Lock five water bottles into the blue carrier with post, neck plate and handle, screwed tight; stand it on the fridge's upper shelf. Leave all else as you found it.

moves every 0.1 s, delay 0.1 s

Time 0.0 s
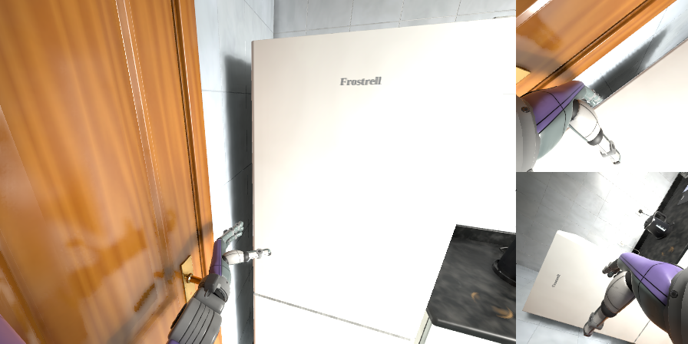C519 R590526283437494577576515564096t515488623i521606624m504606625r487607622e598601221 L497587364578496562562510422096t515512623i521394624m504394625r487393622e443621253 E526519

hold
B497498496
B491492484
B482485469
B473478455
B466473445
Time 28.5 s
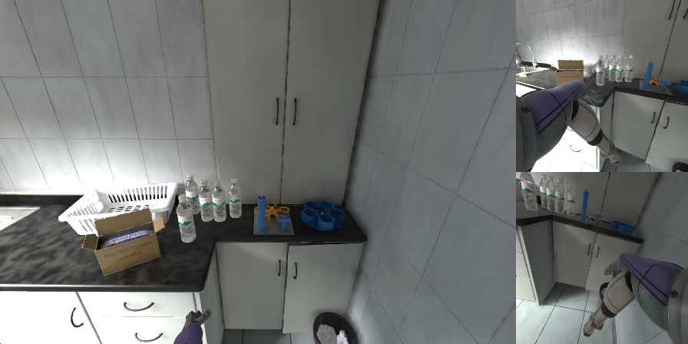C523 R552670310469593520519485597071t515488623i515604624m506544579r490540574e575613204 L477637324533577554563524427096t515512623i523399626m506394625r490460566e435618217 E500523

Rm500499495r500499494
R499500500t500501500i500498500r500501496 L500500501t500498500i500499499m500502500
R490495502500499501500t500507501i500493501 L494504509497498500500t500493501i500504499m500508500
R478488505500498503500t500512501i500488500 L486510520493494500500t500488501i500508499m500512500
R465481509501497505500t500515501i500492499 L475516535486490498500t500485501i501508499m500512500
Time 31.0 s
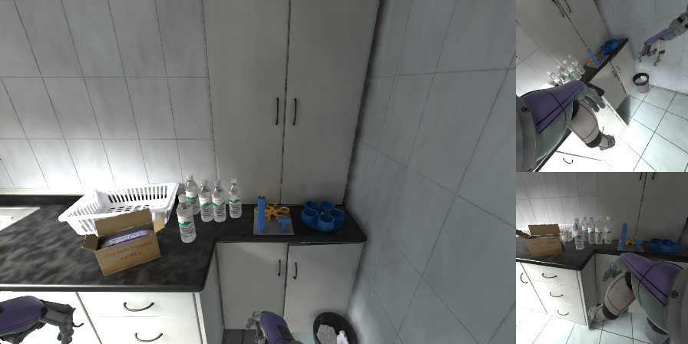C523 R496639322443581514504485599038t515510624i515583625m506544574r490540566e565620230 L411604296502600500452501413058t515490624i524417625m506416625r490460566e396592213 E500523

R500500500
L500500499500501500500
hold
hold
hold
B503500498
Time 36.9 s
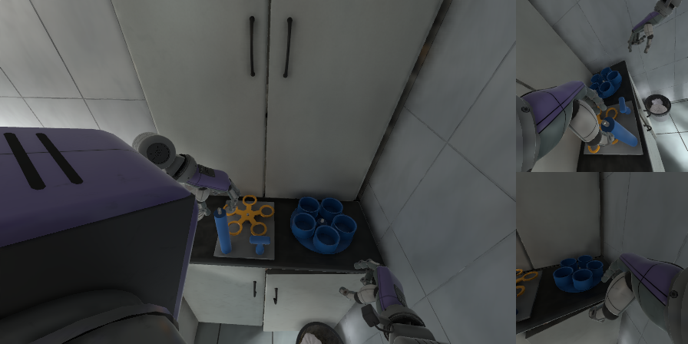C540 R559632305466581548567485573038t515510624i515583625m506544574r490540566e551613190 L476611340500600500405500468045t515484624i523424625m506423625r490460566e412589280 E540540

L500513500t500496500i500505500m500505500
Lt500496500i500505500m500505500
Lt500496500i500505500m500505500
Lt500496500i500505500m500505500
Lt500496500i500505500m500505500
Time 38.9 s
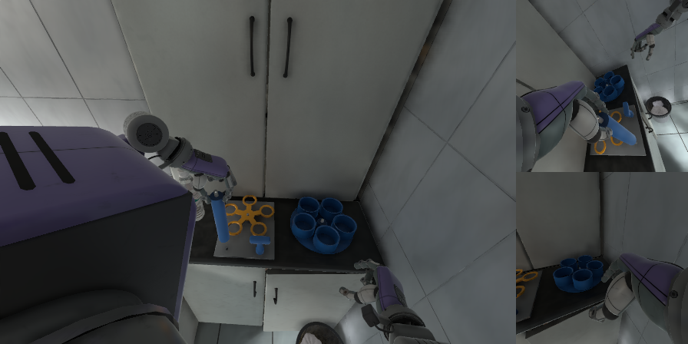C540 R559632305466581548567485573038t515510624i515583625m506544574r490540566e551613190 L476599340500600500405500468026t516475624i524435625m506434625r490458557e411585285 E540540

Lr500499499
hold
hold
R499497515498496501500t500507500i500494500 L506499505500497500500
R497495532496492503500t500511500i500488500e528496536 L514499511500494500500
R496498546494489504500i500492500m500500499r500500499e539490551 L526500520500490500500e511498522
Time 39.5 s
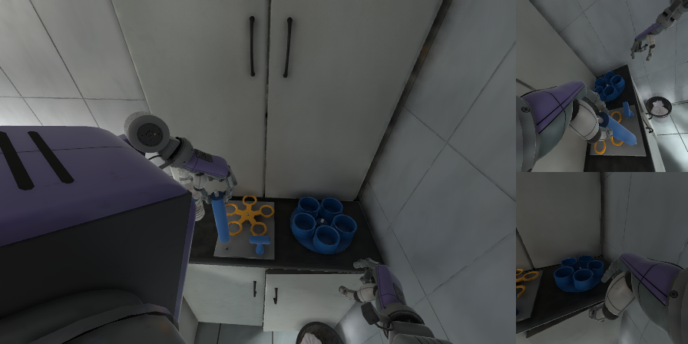C540 R558632307464581546565486575036t515512624i515582625m506544574r490540566e553613193 L477599341500600500406500466026t516475624i524436625m506434625r490457556e411585286 E540540

R495505553493488504500t500499500i500499500m500500499r501500500e544481558 L536500525500486500500e517497530
R495513551494490503500t500502500i500498500m501500500e539476555 L547500527500482500500e524496538
R497520544496492502500t501508498i501489498m500500499r500500499e522479548 L556499527501478500500e535498542
R499522532497495502500t502524495i503476494m500500497r499500497 L561500523501477500500e549505539
R499518522499497501500t499501500i499501500m500500501r499500500 L565499518501477499500e562511533
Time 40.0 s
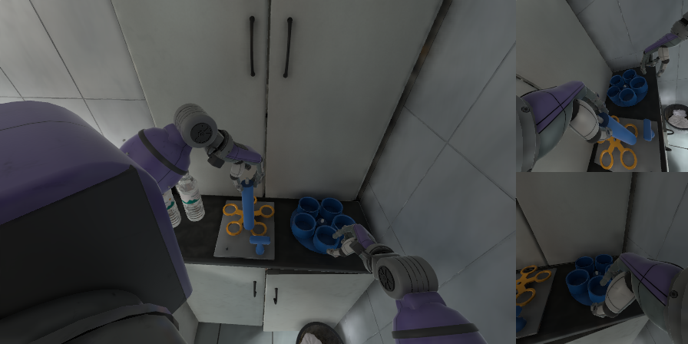C540 R555638334451583529550499587017t516524623i516568624m506544573r490540565e571602225 L501599354499600499422499437026t516475624i524436625m506434625r490457556e429584308 E540540

R499511511i498509502m500500502 L568498513501477499500e572513525
L569499510501477500500
R500500500500500500500t500495501 L571498508502476500500
L569499507502477500500
L563502506501480499500
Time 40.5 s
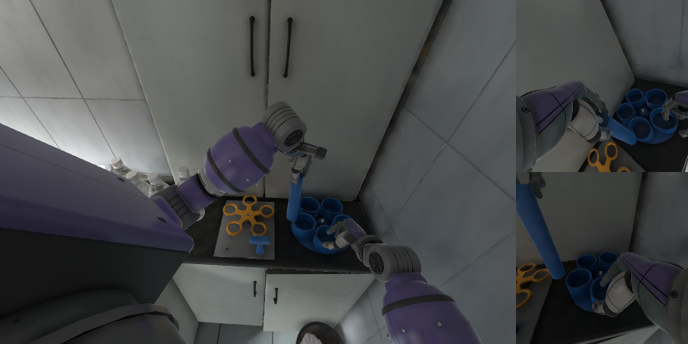C540 R554642338451583527548500588020t515523624i515572625m506544574r490540566e570601228 L534599361499600499452499412026t516475624i524436625m506434625r490457556e461588317 E540540

L552506504501483499500
L537509503501487500500
L525510502501492500500
L513507500501496500500
L504502500
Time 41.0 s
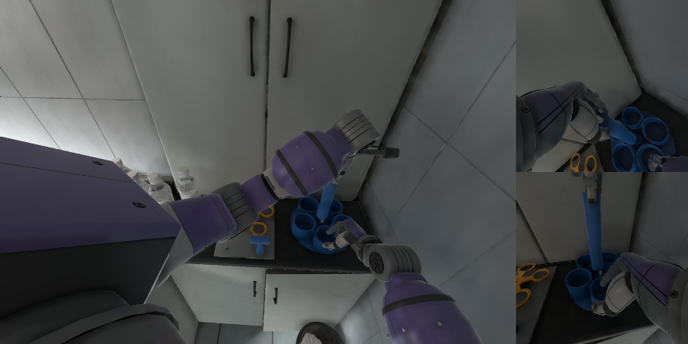C540 R554642338451583527548500588021t515522624i515572625m506544574r490540566e570601228 L558603364499600500479500402026t516475624i524436625m506434625r490457556e488585316 E540540

L500500500
hold
hold
hold
hold
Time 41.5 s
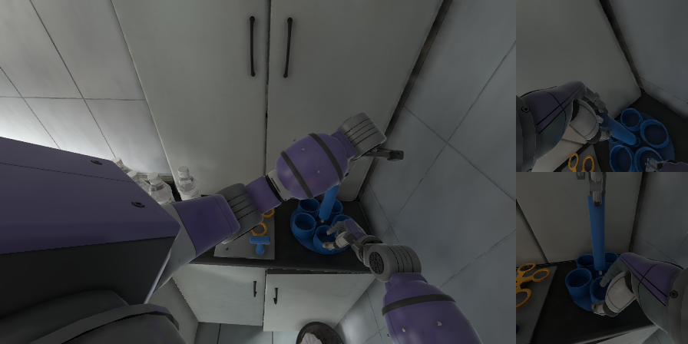C540 R554642338450583527548500588021t515522624i515572625m506544574r490540566e570601228 L559603364499600501480500402026t516475624i524436625m506434625r490457556e490585315 E540540

L500501500
L501503501
L501505501
L501505501
L500505500
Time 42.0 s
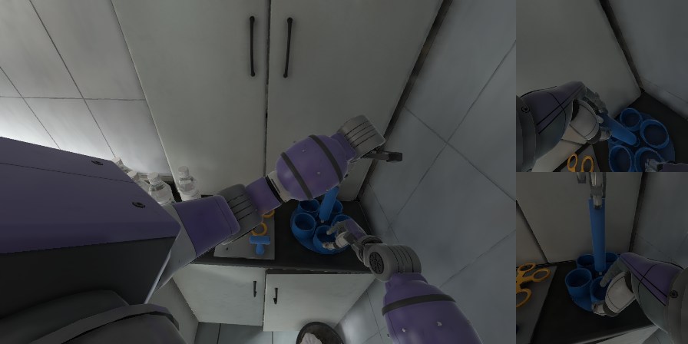C540 R554642338450583527548500588021t515522624i515572625m506544574r490540566e570601228 L560605365499600501480500402026t516475624i524436625m506434625r490457556e490585315 E540540

L500505500
L500505500
L500505500
L500506500
L500506500
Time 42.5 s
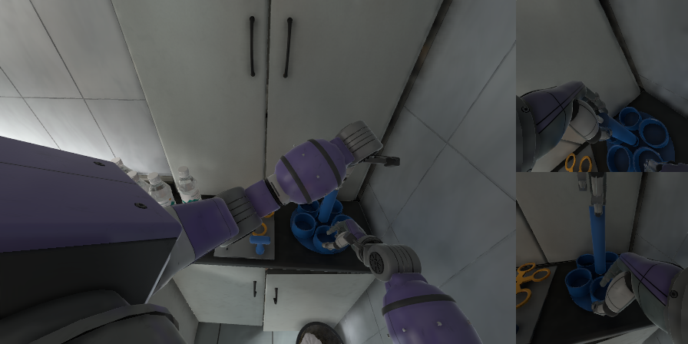C540 R555642338451583527548500588021t515522624i515572625m506544574r490540566e570601228 L560608365499600501480500402026t516475624i524436625m506434625r490457556e489586314 E540540

L500505500
L500505500
L500505500
L500505500
L500505499
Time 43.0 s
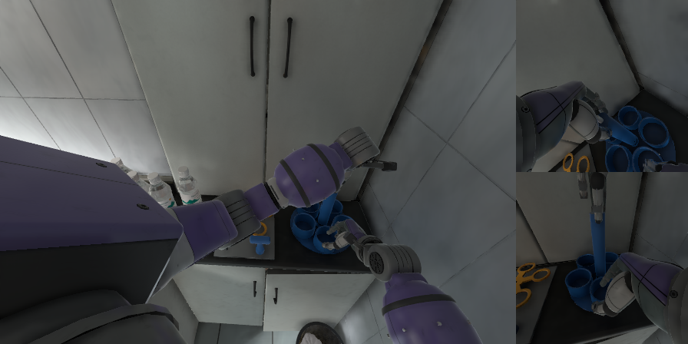C540 R555642338451583527548500588021t515522624i515572625m506544574r490540566e570601228 L560611365499600501480500402026t516475624i524436625m506434625r490457556e489587314 E540540

L500499500
L500499500
hold
hold
hold
hold
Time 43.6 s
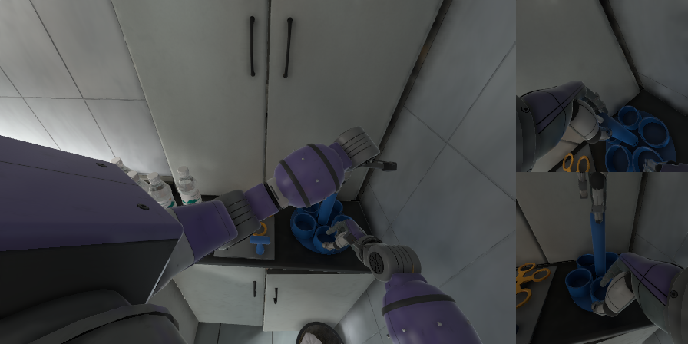C540 R554642338450583527548500588021t515522624i515572625m506544574r490540566e570601228 L560611365499600501480500402026t516475624i524435625m506434625r490457556e489587314 E540540

R500505501t500503500i500498500 L500500499499519500500
R500512501t500505500i500496500 L500500499499539500500
R499518501t500505500i500496500 L499500500499546500500
R500521500t500505500i500496500 L499500500499548500500
R501519500t500504500i500496500 L499500500499548499500t500473491
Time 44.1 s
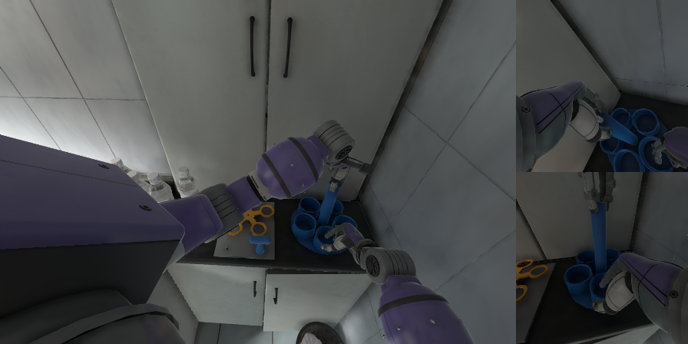C540 R554649338450583527548500588014t515527624i515568625m506544574r490540566e569602229 L560611364498600500425499433026t517475624i524435625m506434625r490457556e478585319 E540540

R501514500t500504500i500496500 L499500500499547499500
R500509500t500504500i500496500 L499500501499548500500
R499504500t500504500i500496500 L499500501499547500500
R500502500t500504500i500495500 L500500501499547499500
Rt500504500i501495500 L500499501499544499500
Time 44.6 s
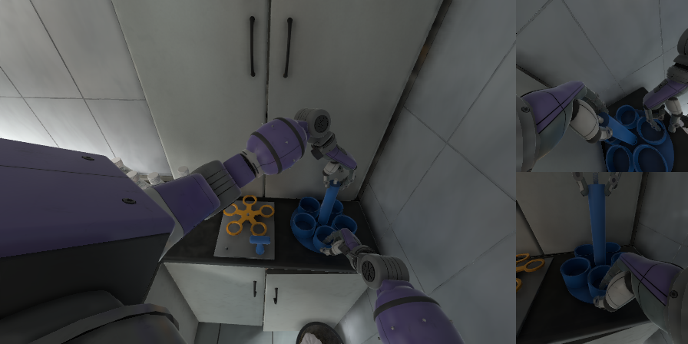C540 R554653338450583527548500588005t515533624i515563625m506544574r490540566e568602230 L560611365498600500400498506026t517475624i524435625m506434625r490457556e478577324 E540540

Rt500504500i501495500 L500499500499528500500
Rt500504500i501495500 L501499500500510500500
Rt499504500i500495500 L501499500500502500500
Rt499504500i500495500 L500499499
Rt500505500i500499500
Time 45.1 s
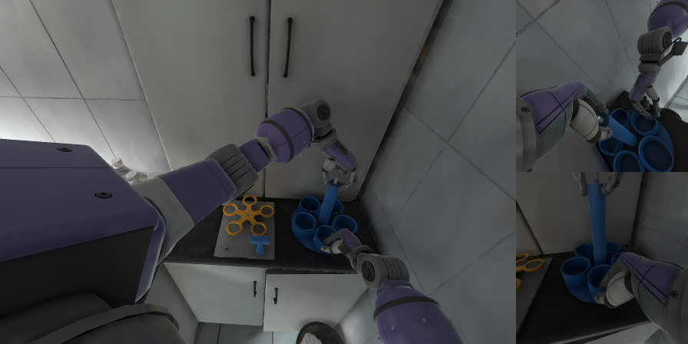C540 R555653338451583527548500588000t515539625i516555626m506544574r490540566e568602230 L560611364499600500408499539026t516475624i524436625m506434625r490457556e487569327 E540540

R500500500t501504499i501494498 L500499500
Rt502514494i503485493m500500497r500500498
Rt503524489i505475488r500500497
Rt503526487i505473486m500500497 Lt500479494i498510497m500510497
Rm500500497r500500497 Lt500493498i499503499m500503499
Rm500500497r500500497 L500500500t500501500i500499500m500499500
Rm500500497 Lt500501500i500499500
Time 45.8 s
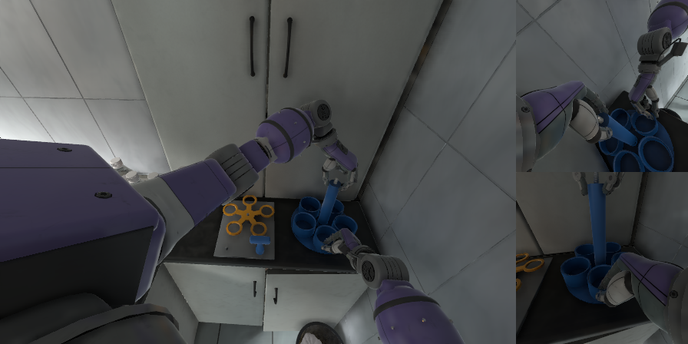C540 R555653338451583527548500588000t515541624i517553625m506544569r490541561e568602230 L560611365499600500408499539028t517477624i524434625m506433625r490457556e487569327 E540540

Rm500500497r500501497 Lt500501500i500498500m500498500
Lt500502500i500498500m500498500
Rt504525488m500500497r500501497 Lt499505500i500493500m500494500r500501502
Lr500501505
Rm500500497r500501498 Lt499502500r500501505
Lr500501506
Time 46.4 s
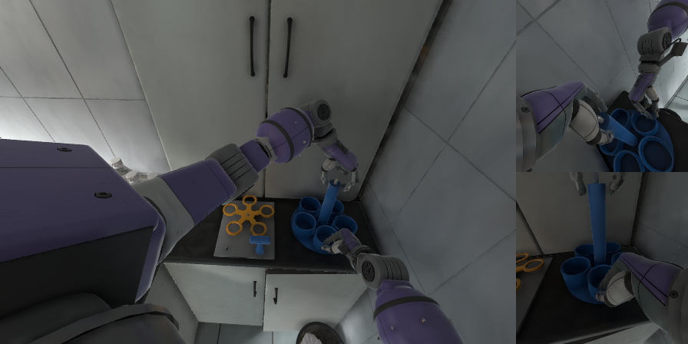C540 R555653338451583527548500588000t515541624i517553625m506544565r490542557e568602230 L560611365499600500408499539040t516482624i524427625m506426625r490458559e487569327 E540540

L500500500500496500500t499499500r500501505
Rm500501499 L500500500500478500500r500501504
L499501500501459500500
L499500499501449500500r500500501
L500499499500446500500r500500501
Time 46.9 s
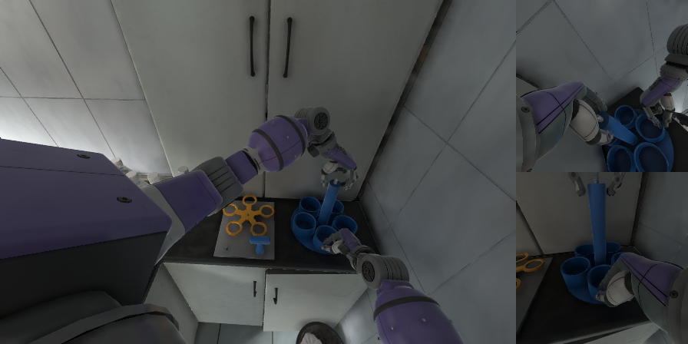C540 R555653338451583527548500588000t515541624i517553625m506545563r490543556e568602230 L560611365498600501401498488040t515481624i524426625m506426626r490460565e477578324 E540540

L501500499500444499500
L501500500501444499500
L501500500501444500500
L501500500501445500500
L501500500501444501500
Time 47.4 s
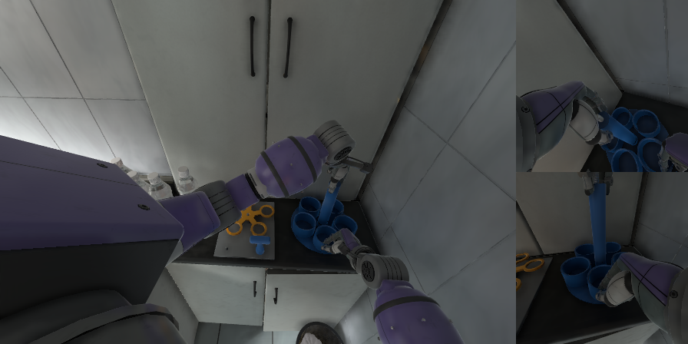C540 R555653338451583527548500588000t515541624i517553625m506545563r490543556e568602230 L560611365500600500461500408040t515481624i524426625m506426626r490460566e483586317 E540540

L500500500501445501500
L500500499500445501500
L500500499500447501500
L501500498501465502500
L501500498500486502500
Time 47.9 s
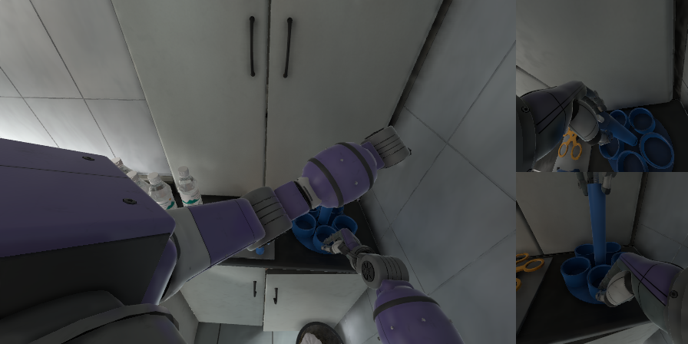C540 R554653338451583527548500588000t515541624i517553625m506545563r490543556e567602230 L560611365501600500545500411040t515481624i524426625m506426626r490460566e503582310 E540540

hold
hold
hold
hold
L498502500t500495500i500505500m500505500
L497504501
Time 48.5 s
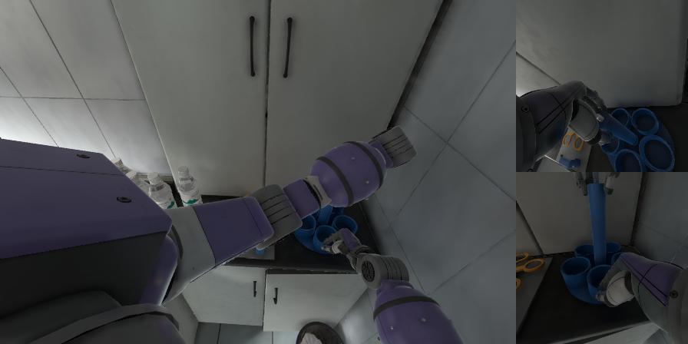C540 R554653338451583527548500588000t515541624i517553625m506545563r490543556e568602230 L560611365499600500550500413038t515480624i524427625m506427626r490460566e507580309 E540540

L498503501500500499500t500495500i499505500m500505500
Lt500495500i499505500m500506500
Lt500501500i500506500
Lt500501500i500501500m500506500
Rt505526488r500501500 Lt501491498i499504499m500503498
L500500499500504500500t502475493i498510497m500508496r500500497
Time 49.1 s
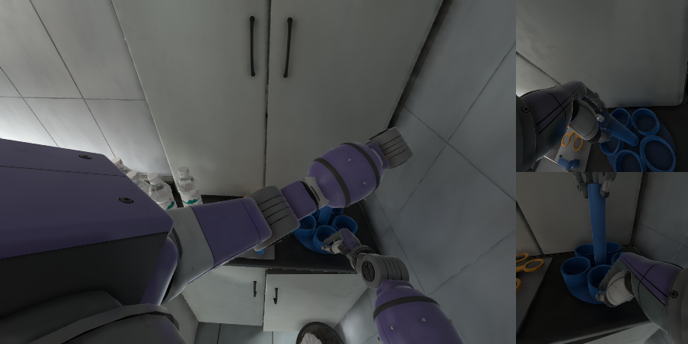C540 R555653338451583527548500588000t515541624i517553625m506545563r490543556e568602230 L559612365500600500550500414030t515478625i524433626m506434626r490460566e506580309 E540540

L500500499500523500500t504464487i498517494m499514493
L500500500500544500500t504463485i498519493m499516492r500500497
L499500500500553500500i498520493m499517492r500500497e451515514
L499500500500555500500m500517493
L500500500499556500500t503465486r500500497
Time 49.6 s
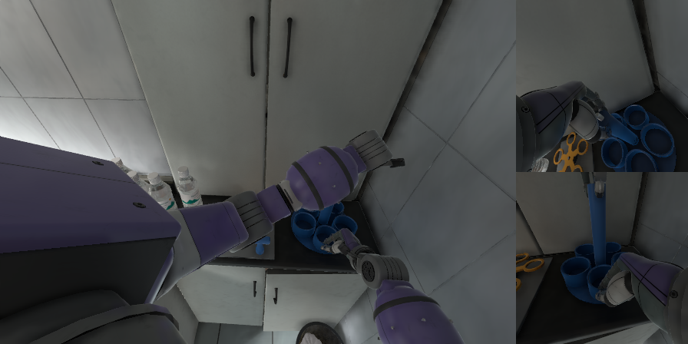C540 R555653338450583527548500588000t515541624i517553625m506545563r490543556e568602230 L559612365499600500498500400025t516474624i524432625m505435625r490460562e492586313 E540540

L500500499499556500500r500499497
L500500499499556499500
L500500499499555499500i496520493r500499497
L499500500499556500500
Ri505476487 L499500500498556500500
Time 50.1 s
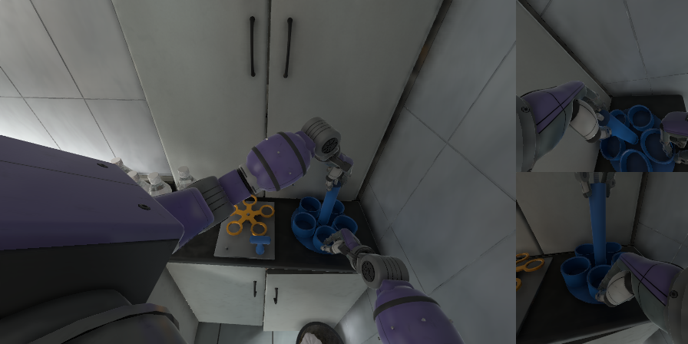C540 R555653338450583527548500588000t515541624i517552625m506545563r490543556e568602230 L559612365499600501408499460025t515473624i524432625m506434625r490459557e475581323 E540540

L500500500498554499500r500499499
L501500499499551499500
L501499499500534500500
L500499499500513500500
hold
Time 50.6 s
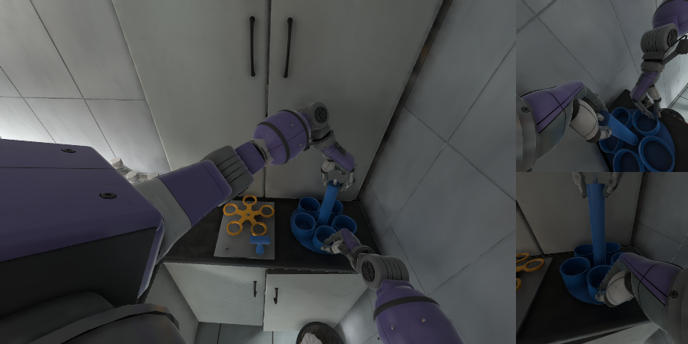C540 R554653338450583527548500588000t515541624i517552625m506545563r490543556e568602230 L559612365500600500407500538025t515474624i523432625m506435625r490458556e486569327 E540540

hold
Lt502471490i498517495m500514495r500499500
Lt501489497i499506498m500505498r500499500
Lt500501500i500499500m500499500r500501500
Lt500501500m500499500r500501500
Lt500501500i500498500m500498500
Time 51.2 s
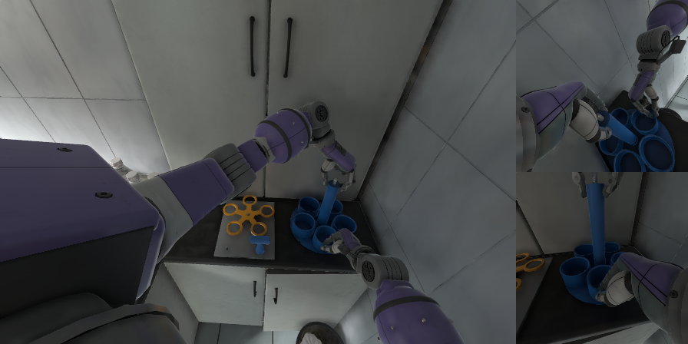C540 R554653338450583527548500588000t515541624i517552625m506545563r490543556e568602230 L559612365500600500408500539028t515475624i524432625m505434625r490457556e486569327 E540540

Rt506527486i505476488 Lt501501500i500498500m500498500
Lt501505500i500495500m500495500r500500501
L500500500500500500500t501506500i500495500m501493500r500501505
Lt500504500i500497500r500501505
Lt500501500m501498500r500501505
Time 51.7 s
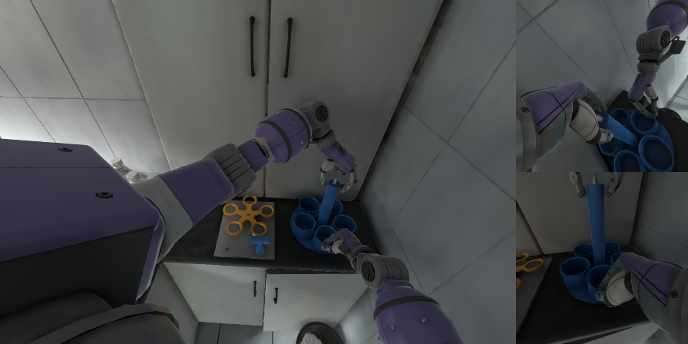C540 R555653338451583527548500588000t515541624i516553625m506545563r490543556e568602230 L559612365500600500408500539039t515481624i524426626m506428626r490458558e486569327 E540540

L500500500500497500500t500499500r500501505
L500500500500480500500r500501504
L500501500500460500500r500500503
L499500500500449500500
L499500499500446500500r500500501
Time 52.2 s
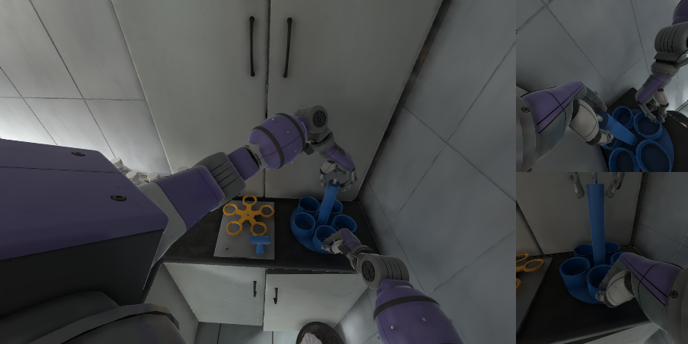C540 R555653338450583527548500588000t515541623i516553625m506545563r490543556e568602230 L559612365499600500400499509041t515481624i524426626m507426626r490460565e479575326 E540540

L501500499500445500500
L502500499501445499500
L501500500501445500500
L500500500500444500500
L500500500500445500500
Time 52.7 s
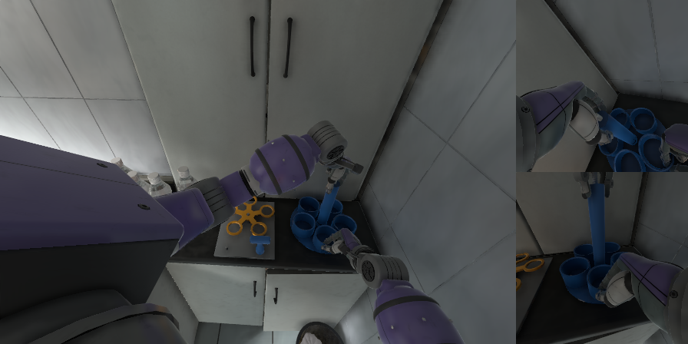C540 R555653338451583527548500588000t515541623i516553625m506545563r490543556e568602230 L559612365500600500440500420041t515481624i524426626m507426626r490460566e477585319 E540540

L500500500500443501500
L501500500500443502500
L501500499500445502500
L500500498501463502500
L500500498501486502500
